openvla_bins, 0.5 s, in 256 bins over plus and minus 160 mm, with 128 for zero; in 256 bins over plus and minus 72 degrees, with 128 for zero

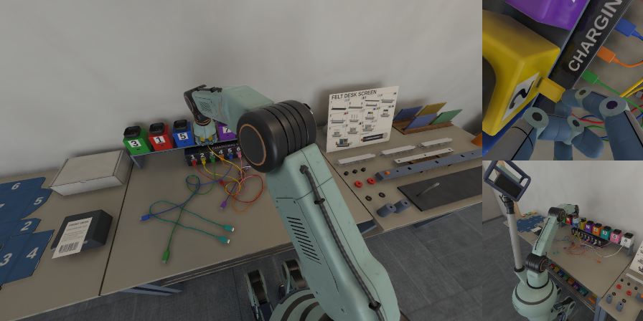R -157 -87 743, -9 43 90, 21 89 -41, 13, tips 0 28 102, 6 4 144, -6 4 144. Base. Camera 644, 0 -66 -75

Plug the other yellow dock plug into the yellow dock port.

126 122 132 128 128 128 35 128 128 128 128 128 128 128 128 128 128 128 128
